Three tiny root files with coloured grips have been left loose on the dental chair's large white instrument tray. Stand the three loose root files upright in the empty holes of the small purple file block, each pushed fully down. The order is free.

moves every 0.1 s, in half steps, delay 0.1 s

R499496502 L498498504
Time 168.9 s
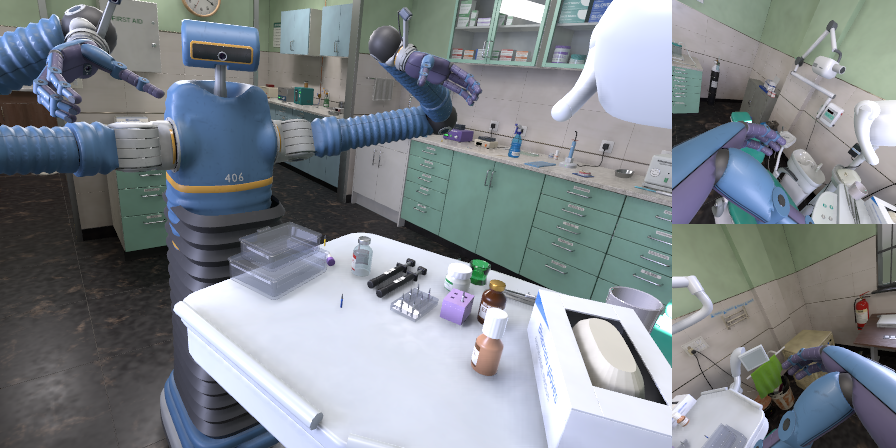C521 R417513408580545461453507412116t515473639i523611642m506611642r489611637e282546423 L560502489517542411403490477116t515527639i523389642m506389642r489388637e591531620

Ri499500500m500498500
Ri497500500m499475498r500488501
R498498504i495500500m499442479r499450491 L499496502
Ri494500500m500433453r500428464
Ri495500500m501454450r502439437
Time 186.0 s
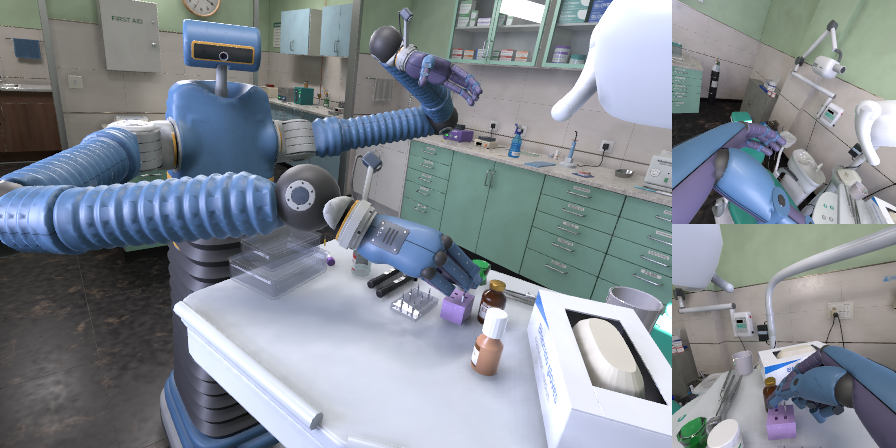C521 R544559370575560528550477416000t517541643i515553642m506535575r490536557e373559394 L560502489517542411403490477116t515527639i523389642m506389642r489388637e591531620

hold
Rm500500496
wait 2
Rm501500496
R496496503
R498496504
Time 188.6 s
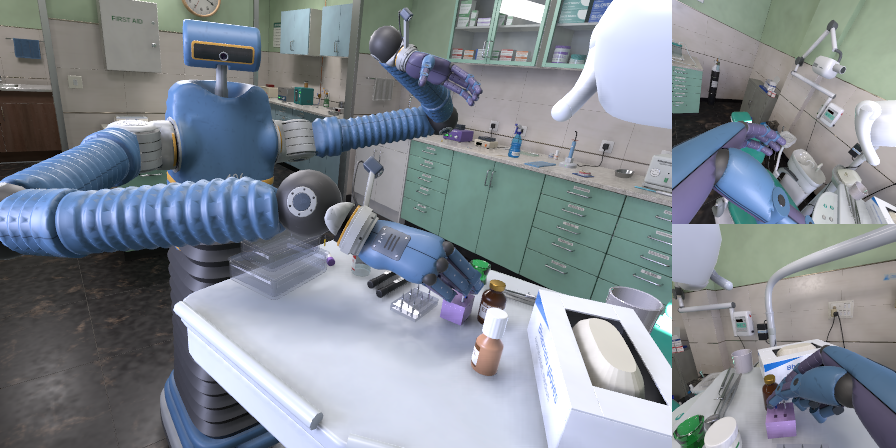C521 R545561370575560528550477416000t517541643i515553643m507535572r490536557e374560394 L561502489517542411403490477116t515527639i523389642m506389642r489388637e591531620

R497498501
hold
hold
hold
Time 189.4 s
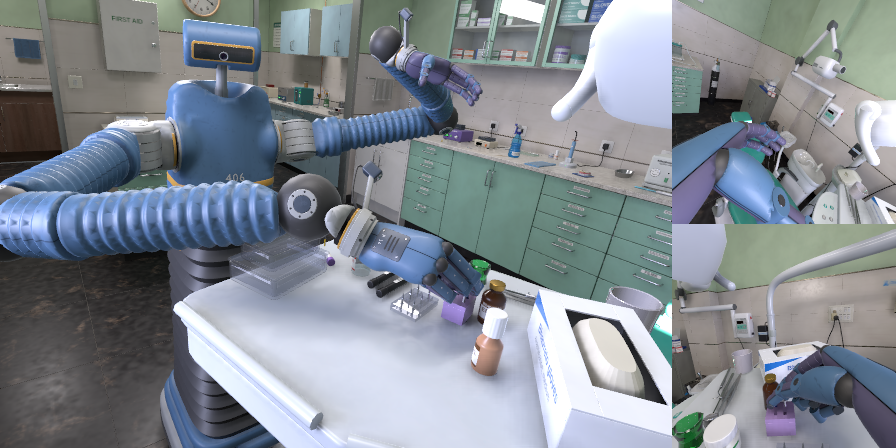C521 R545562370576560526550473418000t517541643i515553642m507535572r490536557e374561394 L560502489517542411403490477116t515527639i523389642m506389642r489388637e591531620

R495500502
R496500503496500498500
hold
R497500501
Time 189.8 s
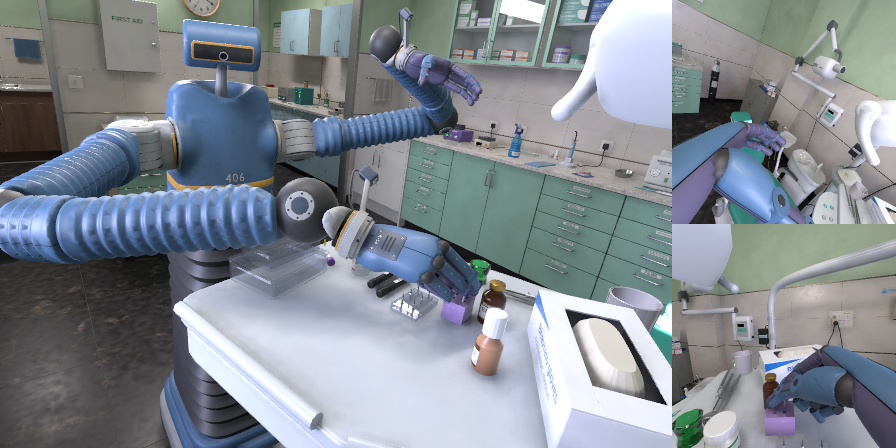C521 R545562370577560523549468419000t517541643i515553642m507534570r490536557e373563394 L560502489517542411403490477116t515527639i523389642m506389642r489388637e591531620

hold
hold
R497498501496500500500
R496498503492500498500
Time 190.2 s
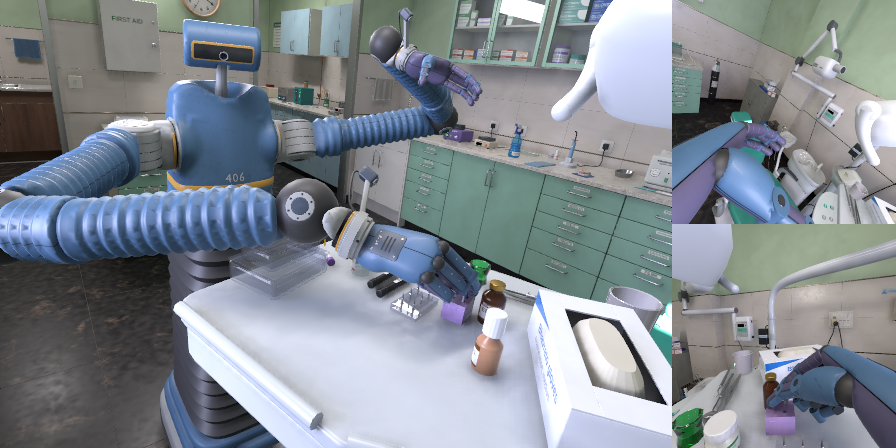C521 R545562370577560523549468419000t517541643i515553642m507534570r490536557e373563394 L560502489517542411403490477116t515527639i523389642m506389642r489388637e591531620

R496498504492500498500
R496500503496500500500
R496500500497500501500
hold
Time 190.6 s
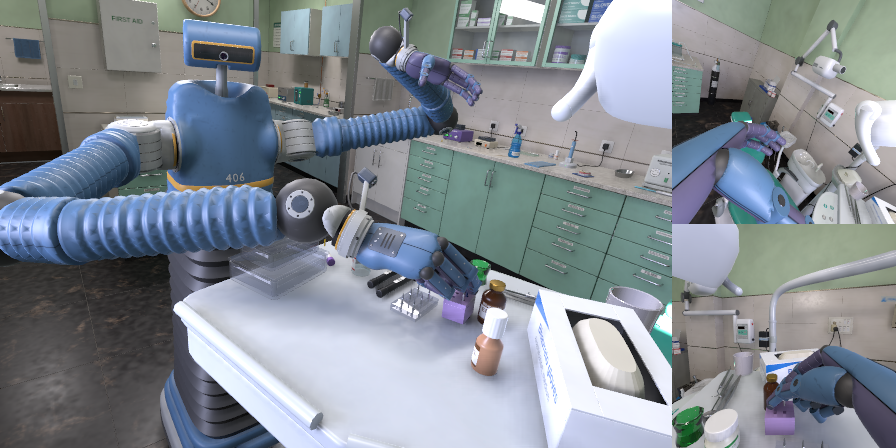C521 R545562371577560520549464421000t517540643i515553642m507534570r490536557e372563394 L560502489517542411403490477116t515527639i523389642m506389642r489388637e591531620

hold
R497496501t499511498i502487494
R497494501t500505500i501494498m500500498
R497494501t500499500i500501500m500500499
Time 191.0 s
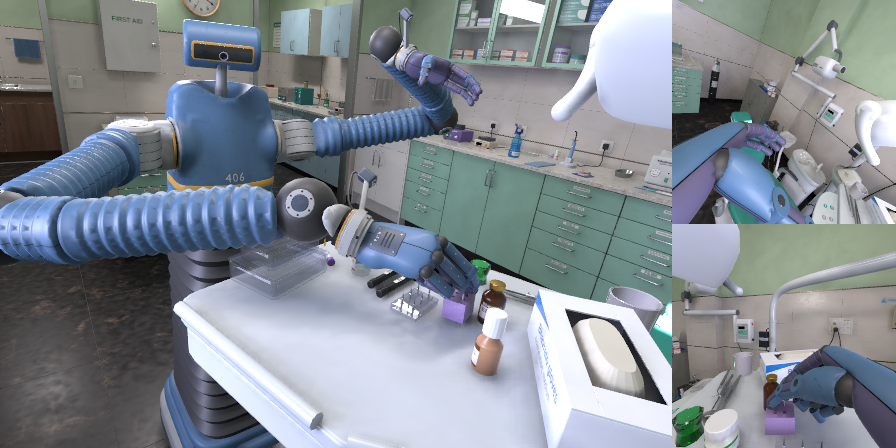C521 R545562371577560520549464421000t517540643i515553642m507534570r490536557e372563394 L560502489517542411403490477116t515527639i523389642m506389642r489388637e591531620

Rm500500499
Rt500499500
R496496500i500500499m500500499
Rt499498501i500501500
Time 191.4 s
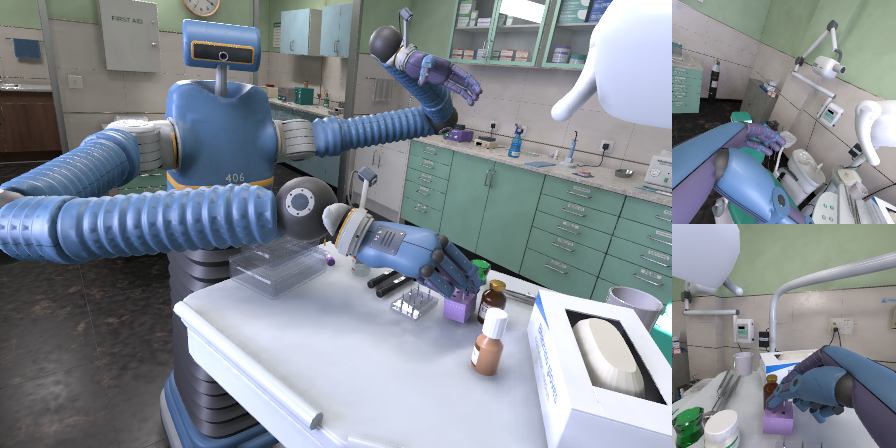C521 R545562371577560520549464421000t518539643i515555643m506534571r490536557e372563394 L560502489517542411403490477116t515527639i523389642m506389642r489388637e591531620

R496494498
R495490497t499492501i500505500m500500501r500499502
R492486498t498486501i500507500m500501504r500498506
R488480496t498486500m500500505r501498506
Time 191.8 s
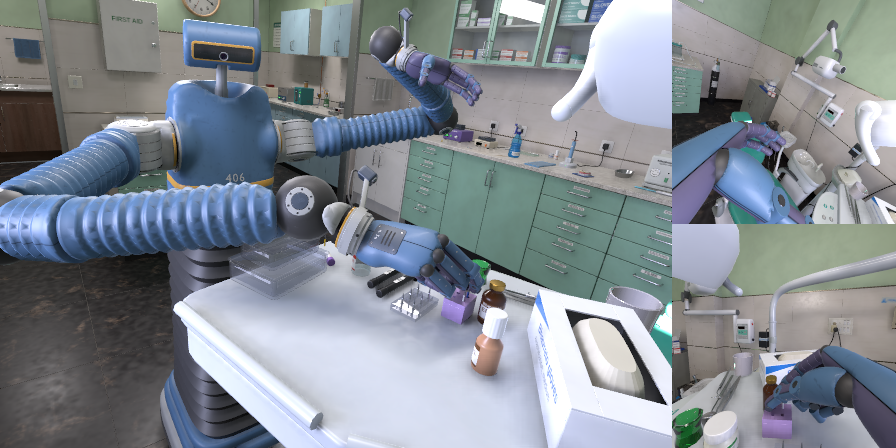C521 R545561370577561520549464421000t517533644i515560643m506533573r490535560e372562394 L561502489517542411403490477116t515527639i523389642m506389642r489388637e591531620

R485476495i500502500m501501505r501499507
R483466494t498495500i500499500m501502505r501498506
R481456493500502500500i500497499m500501505r500498505
R473442496500506500500m500500503r500498504e489470499
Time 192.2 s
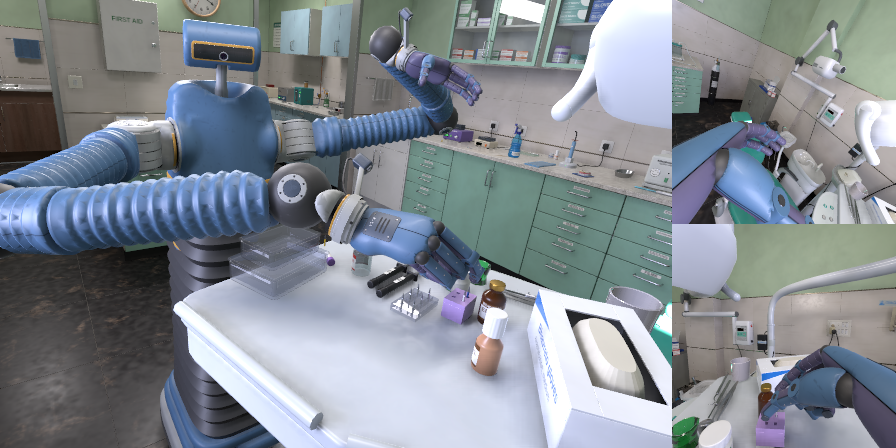C521 R542554369577561519548464420007t517525645i515562643m507533577r492532568e370559394 L560502489517542411403490477116t515527639i523389642m506389642r489388637e591531620

R461438507503510499500t498498499m500501503e476474499
R440448535504518500500t499498499i500499500
R428466560504526500500
R424480576505532498500m500501503
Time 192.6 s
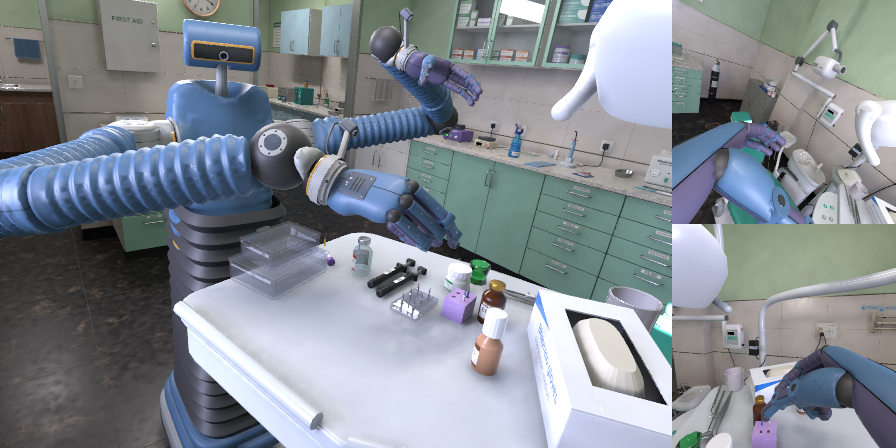C521 R533545373579560513540465415006t517526644i515561642m506533578r491531571e364555394 L561502489517542411403490477116t515527639i523389642m506389642r489388637e591531620

R426492581505534498500t499497499
R430498581507536499500
R433498581507536499500
R433498581506536501500m499501503e500492500
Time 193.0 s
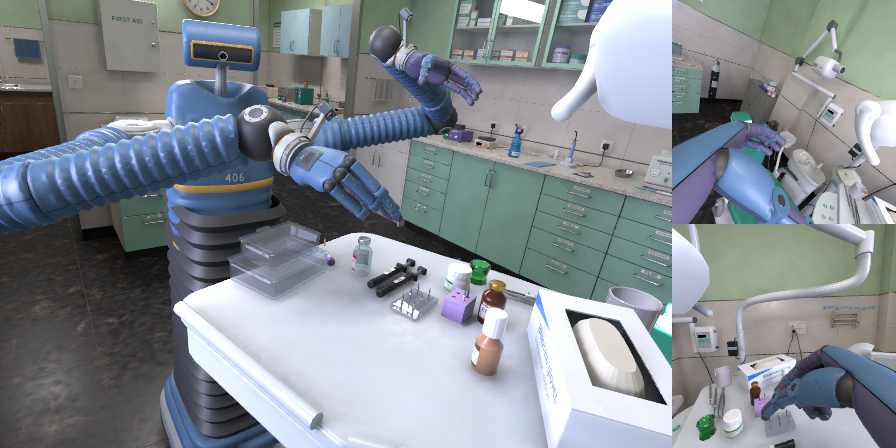C521 R518543389581559495516469406006t517526644i515560642m506533579r491531571e356558394 L560502489517542411403490477116t515527639i523389642m506389642r489388637e591531621

R433498581506536501500e509480500
R431500584506536501500
R429504583506534501500
R430518581506532501500
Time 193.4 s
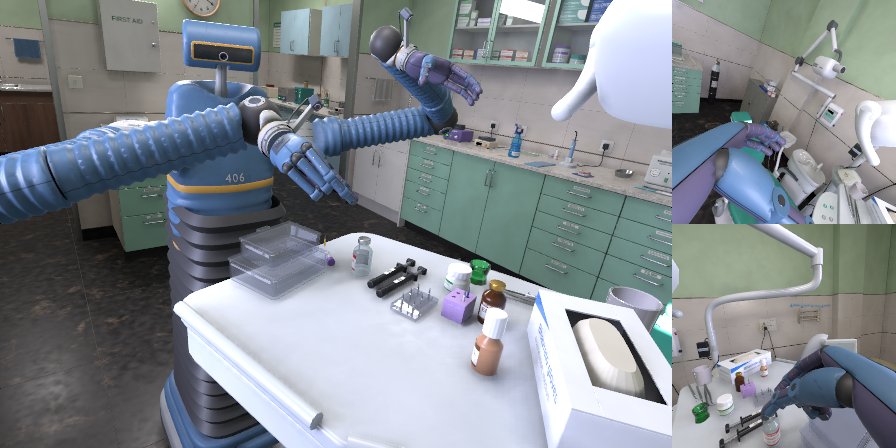C521 R502544407577559474488474404006t517526644i515561642m505534581r491531571e357555394 L560502489517542411403490477116t515527639i523389642m506389642r489388637e591531620

R434534574506526501500e517476502
R445550562504518502500e495448502
R453558546e478438505
R463556533502504501500e479452505
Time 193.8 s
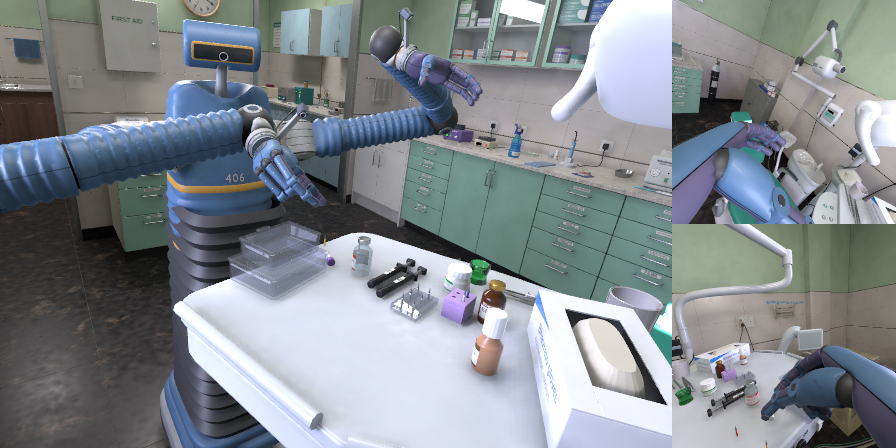C521 R491552418573559465475476406006t517526644i515561642m505534581r491531571e357549394 L561502489517542411403490477116t515527639i523389642m506389642r489388637e591531620

R473542522e483468503
R481530515e492480503
R488520510e493484501
R493504505e496488500
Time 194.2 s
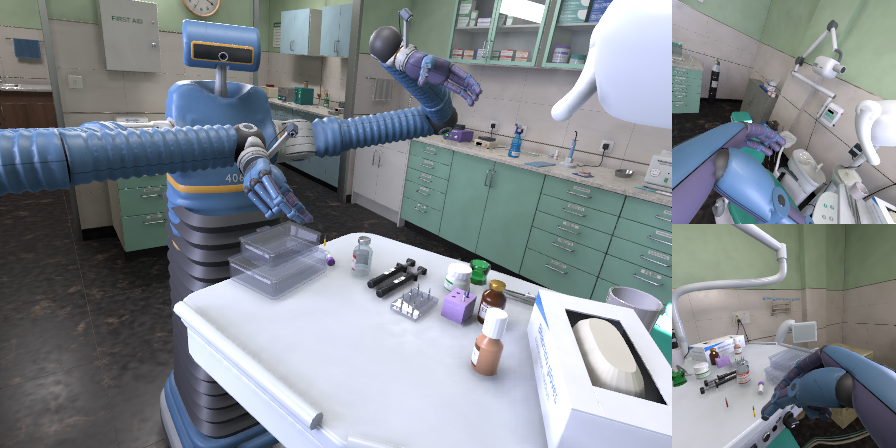C521 R486561423573559465474476406006t517526644i515561642m505534581r491531571e353542395 L560502489517542411403490477116t515527639i523389642m506389642r489388637e591531620

Re498500499
Rt498497499 Le500498500
hold
Rm501501501
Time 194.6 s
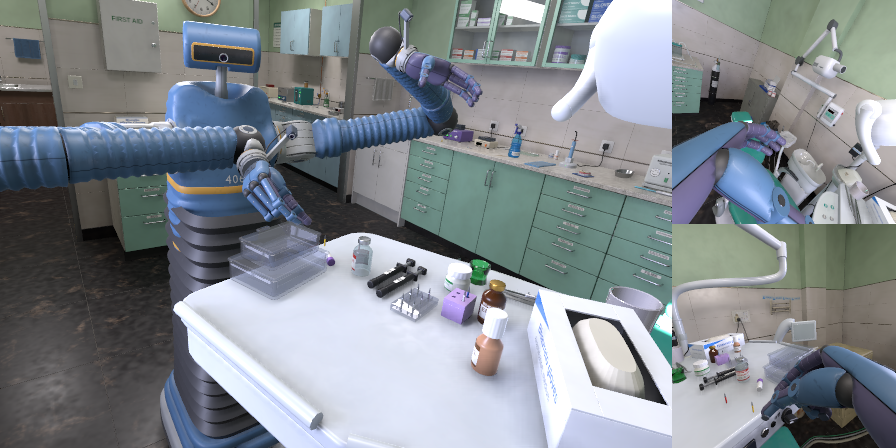C521 R486562423572559465474476406006t516526644i515561642m505534581r491531571e353540396 L561502489517542411403490477116t515527639i523389642m506389642r489388637e591532620

hold
hold
hold
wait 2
R504502497t499496499m500501502
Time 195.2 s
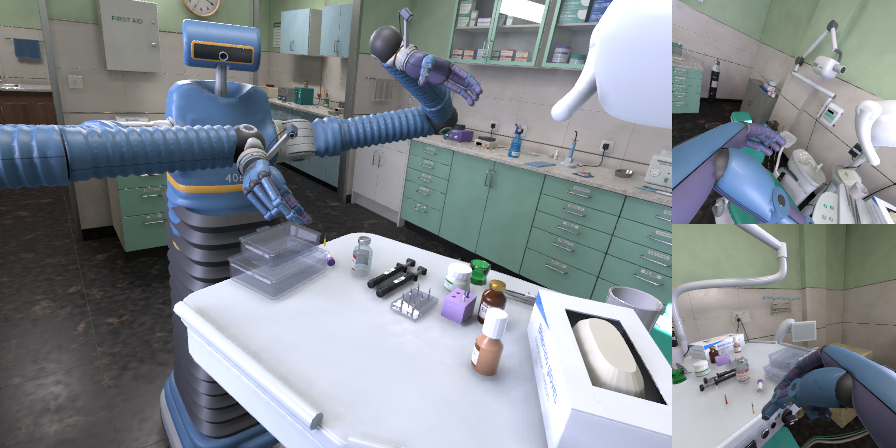C521 R486562423572560465474476406005t516527644i515561642m506534581r491531571e353539396 L560502489517542411403490477116t515527639i523389642m506389642r489388637e591531620

R512506495
R519510494
R523512494
R526516493
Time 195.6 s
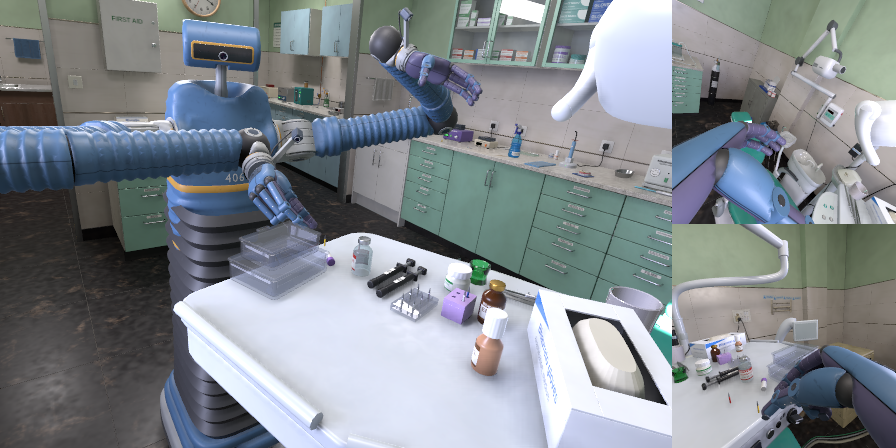C521 R490564422572560465474476406006t517527644i515561642m506534582r491531571e356541395 L561502489517542411403490477116t515527639i523389642m506389642r489388637e591531620

R524514492
R519510494
R513506496
R509502496500500500500
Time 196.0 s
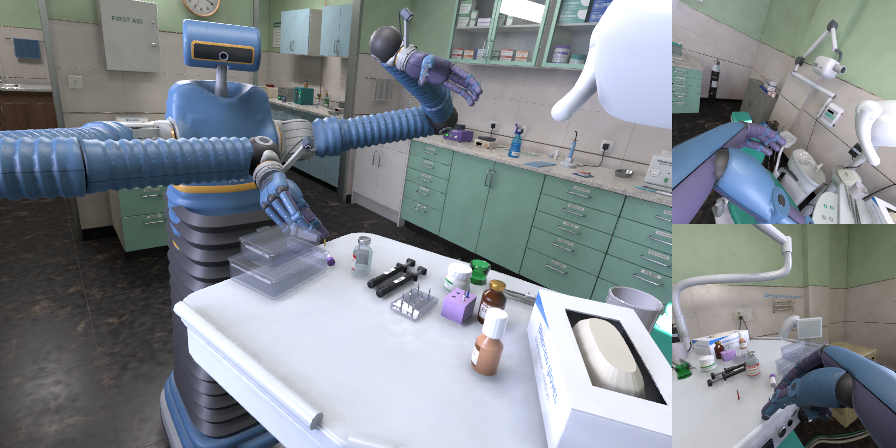C521 R495567420572560465474476406006t517527644i515561642m506534582r491531571e360542395 L561502489517542411403490477116t515527639i523389642m506389642r489388637e591531620

R505500498
hold
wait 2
Rt499503498i500496500
R498498499t499505498i500495500
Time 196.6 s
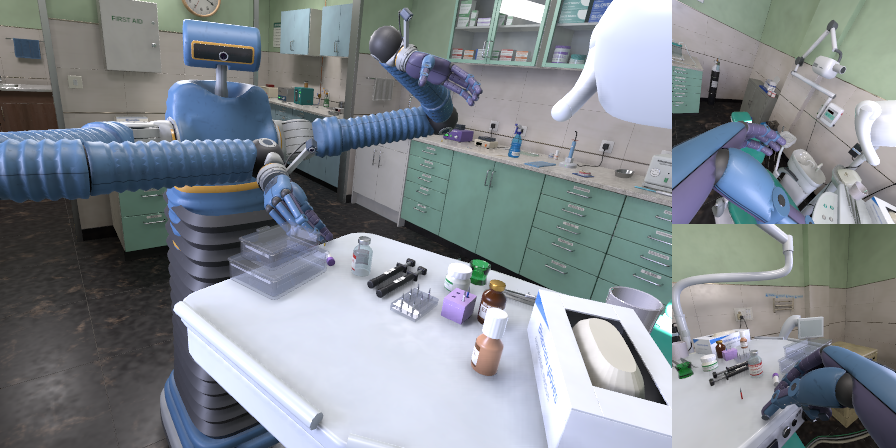C521 R496568420572560465474476406005t517527644i515560642m506534582r491531571e361543395 L560502489517542411403490477116t515527639i523389642m506389642r489388637e591531620

Rt499505498i500495500
Rt499504498i500495500
Rt498502498i500495500
Ri500494500
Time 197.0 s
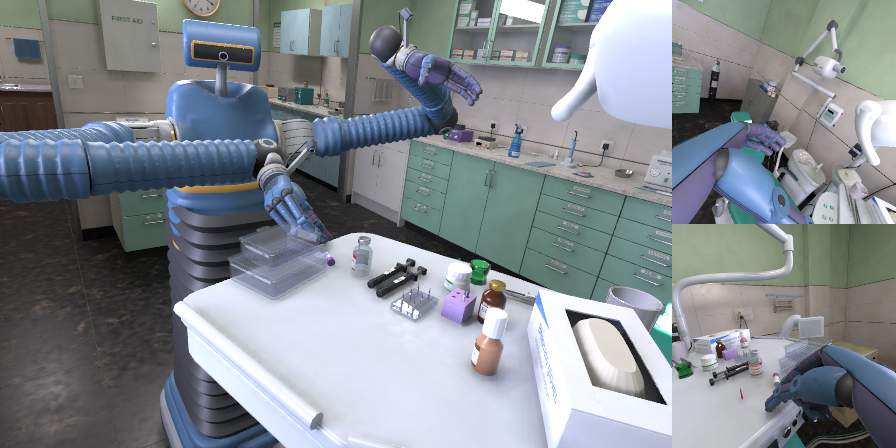C521 R497568420572560465474476406000t517538643i515555642m506535583r491531571e362543395 L561502489517542411403490477116t515527639i523389642m506389642r489388637e591531620

Rt499503499i501494498m500499499r500500499
Rt499508499i501490495m500500497r500501497
Rt500513498i502486493r500500496
Rm500500497r500500496
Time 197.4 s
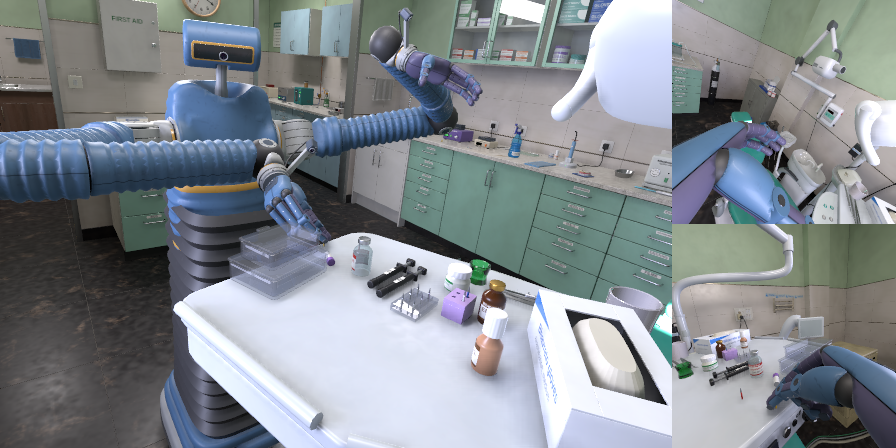C521 R497568420572560465474476406000t517540643i515553642m506535582r491532568e362543395 L560502489517542411403490477116t515527639i523389642m506389642r489388637e591531620

Rt500514497i502486494m500500497r500501496
Rt500514498m500500496r500501496
Rr500501497
Rm500500496r500501497
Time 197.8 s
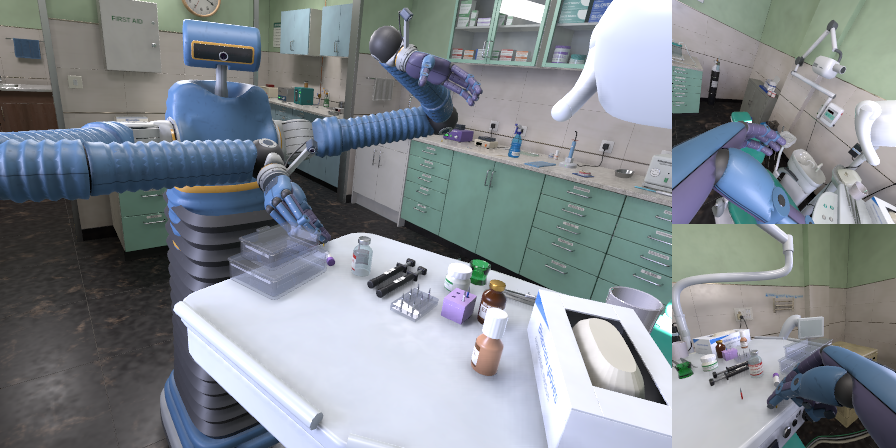C521 R497568420572560465474476406000t517541643i515554642m506536580r491533564e362543395 L560502489517542411403490477116t515527639i523389642m506389642r489388637e591531620

Rm500500496r500501497
hold
Rm500500496r500501497
R497490501
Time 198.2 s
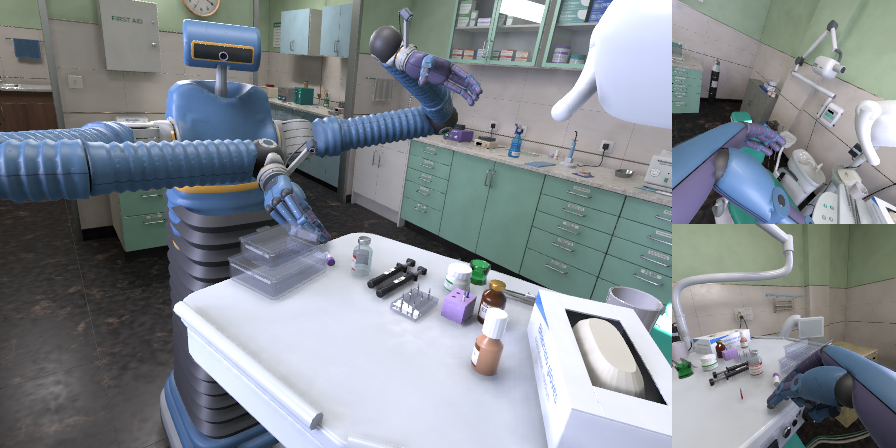C521 R497568420572560465474476406000t517541643i515554642m506536578r491534560e362543395 L560502489517542411403490477116t515527639i523389642m506389642r489388637e591531620

R498480499
R499464497m500500496r499501499
R502448496
R507432490
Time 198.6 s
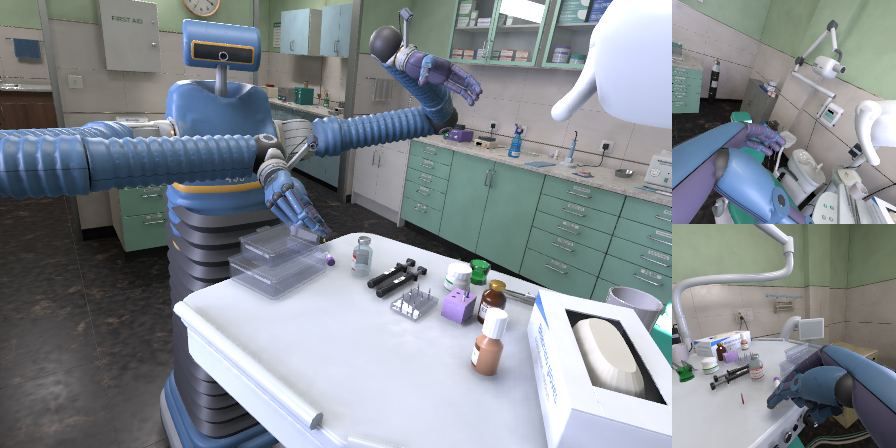C521 R497563419572560465474476406000t517541643i515554642m506536577r491535558e361539395 L560502489517542411403490477116t515527639i523389642m506389642r489388637e591531620

R515420483500502500500
R531428469500504500500m500500496
R554450449500506500500
R570474432500508500500
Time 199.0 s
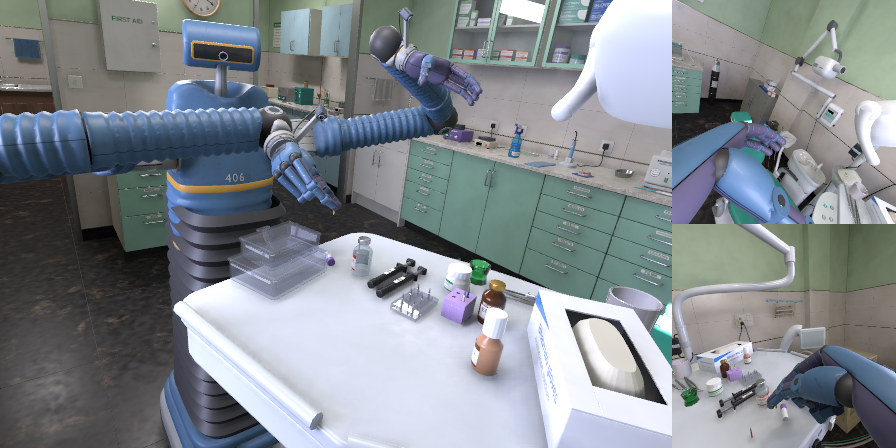C521 R501550415571560464473477407000t517541643i515554642m506536576r490535557e364534396 L560502489517542411403490477116t515527639i523389642m506389642r489388637e591531620

R575488426498508499500
R575496426499508497500i502485494m500500496
R574498427499508497500
R574498427498508499500
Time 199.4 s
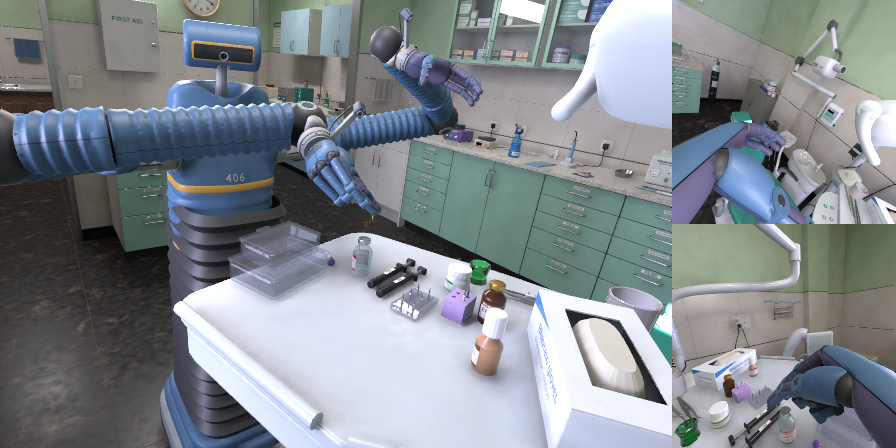C521 R517547400569560460468477408000t517541643i515554642m506536574r490535557e375533397 L561502489517542411403490477116t515527639i523389642m506389642r489388637e591531620

R574496427498506499500
R574500427498506499500m500500496
R571506430
R558520442501504498500
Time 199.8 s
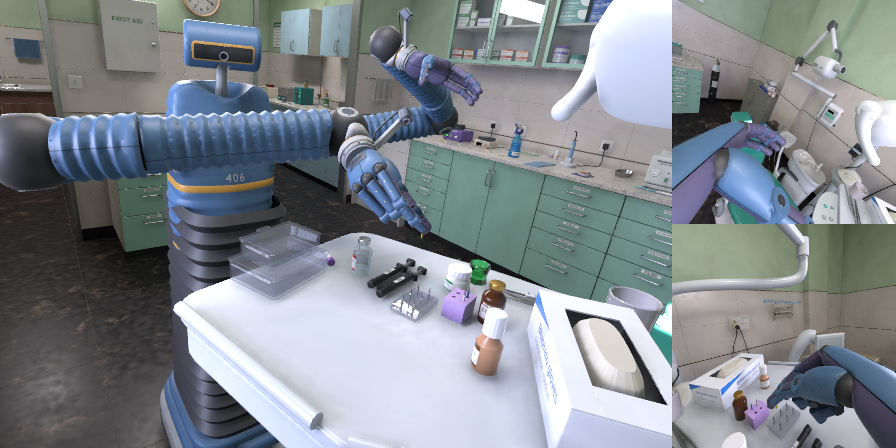C521 R534547384567560457463476410000t517541643i514554643m506536573r490535557e388534398 L560502489517542411403490477116t515527639i523389642m506389642r489388637e591531620

R539538461m501500496
R521544479
R505538489498500499500
R499526497
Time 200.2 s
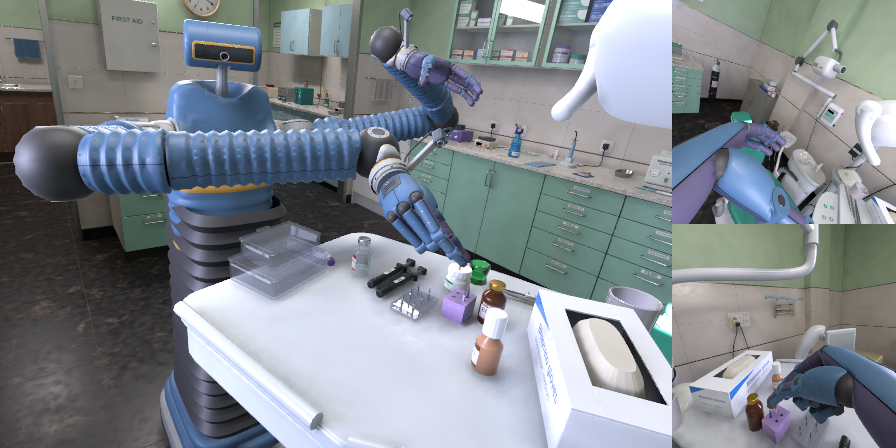C521 R544554375566561456462477411000t517541643i514554643m507535571r490535557e396538400 L561502489517542411403490477116t515527639i523389642m506389642r489388637e591531620

R498514499
R498506499
hold
hold
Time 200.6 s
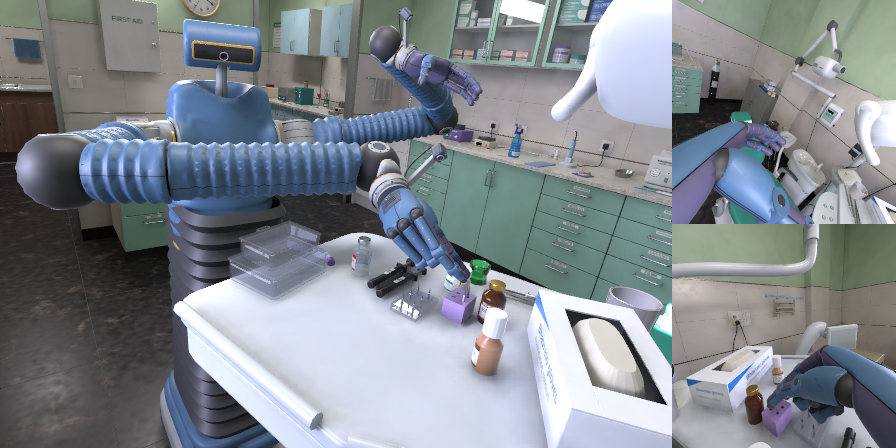C521 R544558374567560456462477411000t517541643i514554643m507535571r490535557e397540399 L560502489517542411403490477116t515527639i523389642m506389642r489388637e591531620

hold
hold
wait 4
R496500503
R496502504
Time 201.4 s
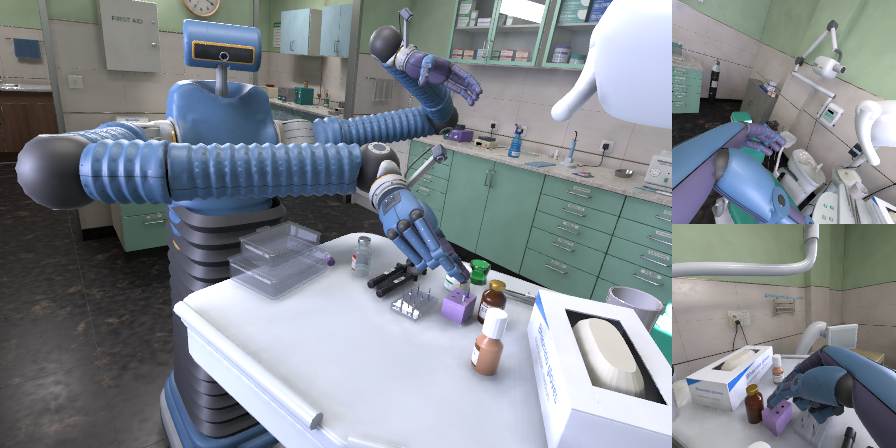C521 R544559374566560456462477411000t517541643i514554643m507535571r490535557e397540399 L561502489517542411403490477116t515527639i523389642m506389642r489388637e591531620

R494504504
R495504502
R496502498
R498500499
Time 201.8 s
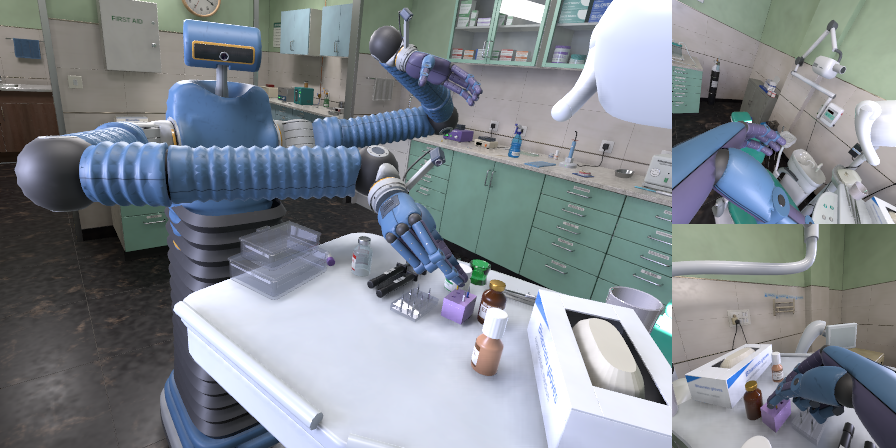C521 R544560374566560456462477411000t517541643i514554643m507535571r490535557e396541399 L560502489517542411403490477116t515527639i523389642m506389642r489388637e591531620

R496500498
R496500498
R497500496
hold
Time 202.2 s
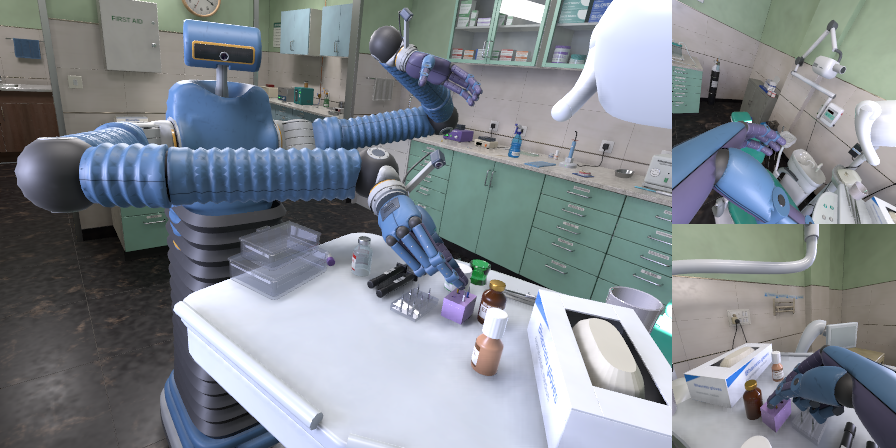C521 R544561374566560456462477411000t517541643i514554643m507535571r490535557e396541399 L561502489517542411403490477116t515527639i523389642m506389642r489388637e591531620

R496500498
hold
hold
hold
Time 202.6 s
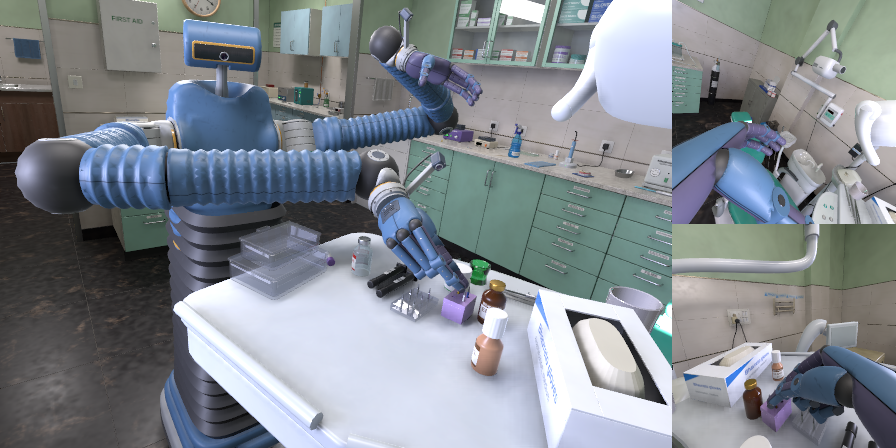C521 R544562373566560456462477411000t517541643i514554643m507535571r490535557e396542399 L561502489517542411403490477116t515527639i523389642m506389642r489388637e591531620

R496498503496500500500
R497500505490500502500
R497500505489500504500e509486504
R497500505490500502500e513478506
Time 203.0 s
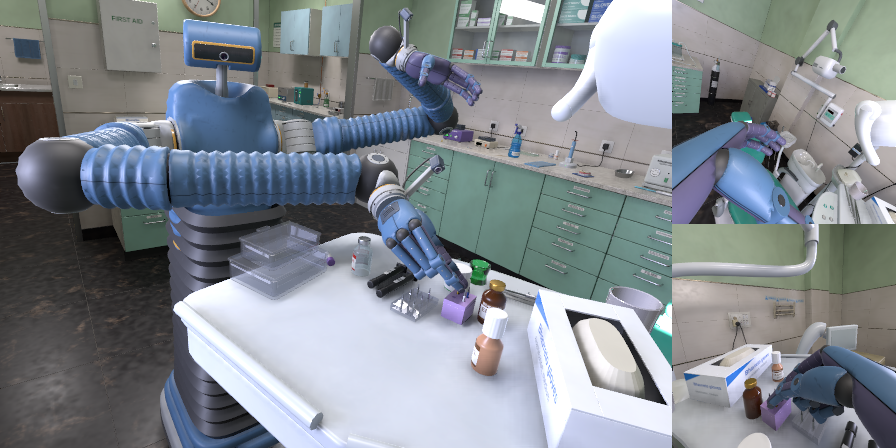C521 R544562374566559453462472412000t517541643i514554643m507535571r490535557e397541399 L560502489517542411403490477116t515527639i523389642m506389642r489388637e591531620

R498498504493500501500e513480506
R497498501e511482505
R497498501e507490504
Re505494503
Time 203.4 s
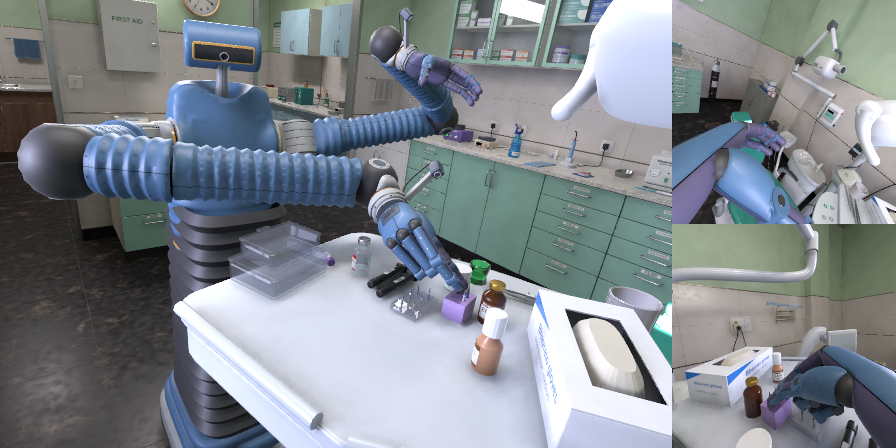C521 R544562374565557451462468413000t517541643i514554643m507535571r490535557e397536400 L561502489517542411403490477116t515527639i523389642m506389642r489388637e591531620

Rt499512498i503484493m500500496
R497496501
hold
hold
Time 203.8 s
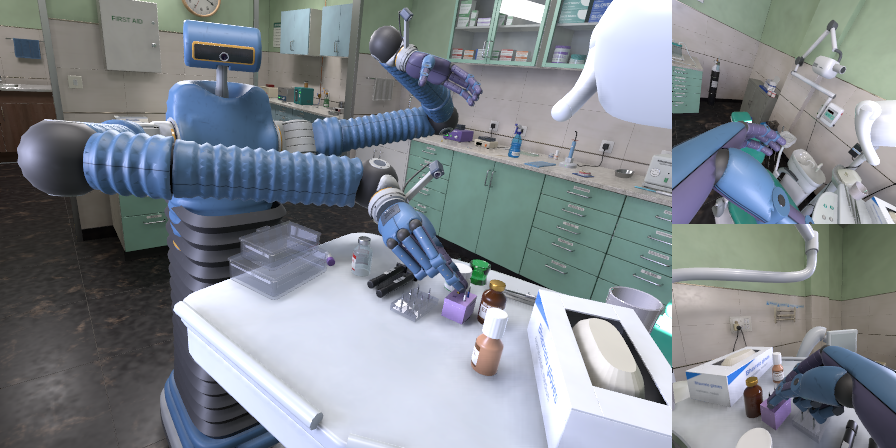C521 R545563374565558451462468413000t517541643i515554643m507535570r490535557e397535400 L561502489517542411403490477116t515527639i523389642m506389642r489388637e591531620

R496494500t499509499i502488495
Rt500503500i501496499m500500499
R496494500t500499500i500501500m500499500
Rm501500500
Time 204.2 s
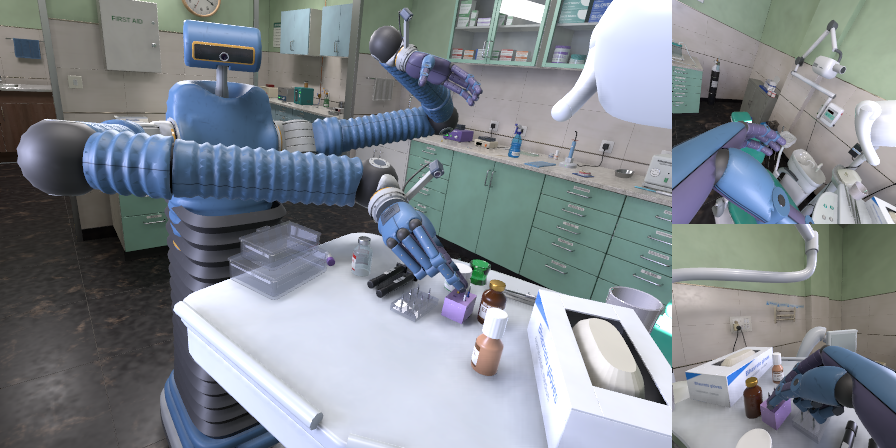C521 R544562374565558451462468413000t517540643i515555643m506535570r490535557e397535400 L560502489517542411403490477116t515527639i523389642m506389642r489388637e591531620

Rt500499500i500501499m500500499
hold
Rt499497501i500502500
R497494501t499496501i500502500
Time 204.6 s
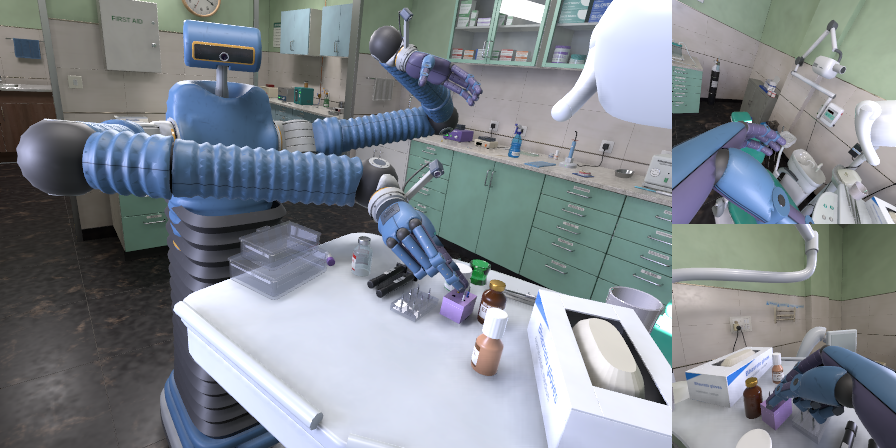C521 R544562374565558451462468413000t518539643i515557643m506534570r490535557e397535400 L561502489517542411403490477116t515527639i523389642m506389642r489388637e591531620

R495490502t499492501i500505500m500500502r500499503
R491486504t498486501i500507500r501497507
R487482504t498486501m501500503r501496508
R484476505i500502500m501500503r501498508
